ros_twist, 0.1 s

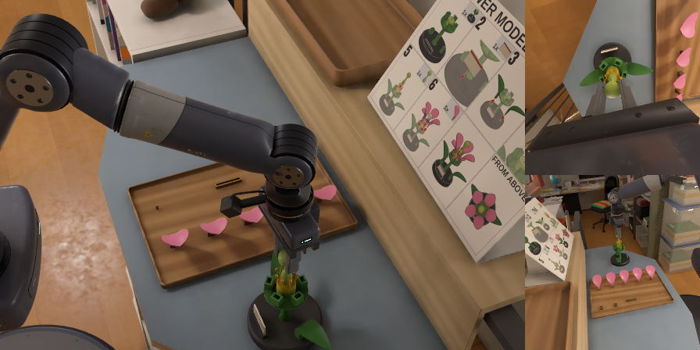R 598 -141 194, 0 0 -100, -29 96 0, 27. Base. Camera 459 -800 1098, 10 68 -73, 99 -15 0

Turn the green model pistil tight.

twist: {linear: {x: -0.001, y: 0.003, z: -0.001}, angular: {x: 0.00, y: 0.01, z: -0.92}}
gripper: {position: 0.037}
cmd_vel: {linear: {x: 0.000, y: 0.000}, angular: {z: 0.00}}
